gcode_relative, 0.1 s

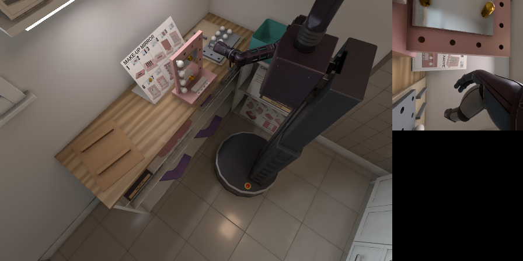R 482 -285 947, 61 -64 -47, 79 41 46, 46, tips 13 10 105, 20 69 106, 6 68 105, -9 34 55, -18 32 50. Base. Camera 74 592 1817, 24 -36 -90, -87 -50 -4

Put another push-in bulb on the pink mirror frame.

G91 G1 X5.5 Y-22.7 Z-7.2 A3.5 B2.1 C-1.4 S45.6
